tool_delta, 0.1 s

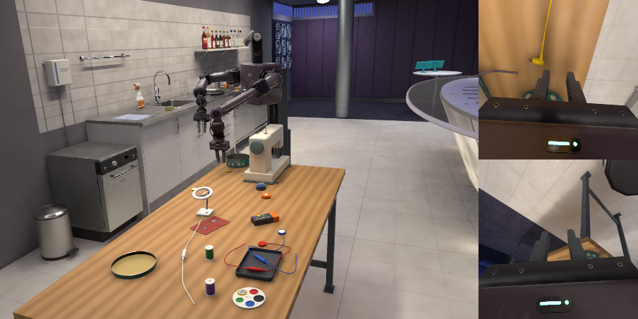R -277 575 2615, 1 89 -46, 90 20 40, 30. L -129 659 2170, 4 99 12, -92 -1 39, 27. Base. Camera 1531, -1 29 96, 100 3 0

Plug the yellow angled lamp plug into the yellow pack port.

R500500500500500500500 L520472514502497508500 B500500500
